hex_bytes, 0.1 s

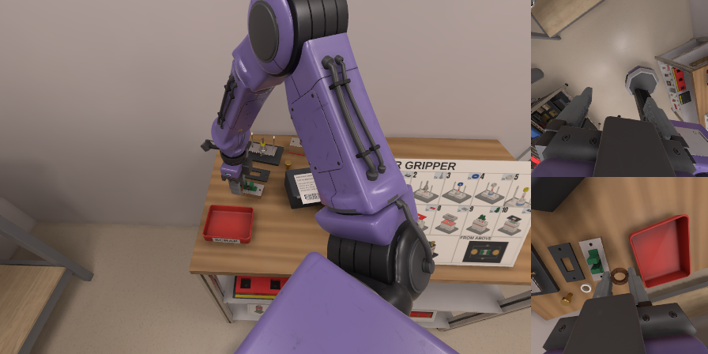R -84 579 459, 0 100 0, -26 0 -97, 31. L -544 161 -180, 0 100 0, 64 0 77, 94. Base. Head -50 49. Camera 669, 0 76 65, 100 0 0

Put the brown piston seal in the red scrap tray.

7EE90B83F800800800C54800800800800800800000800800800800800
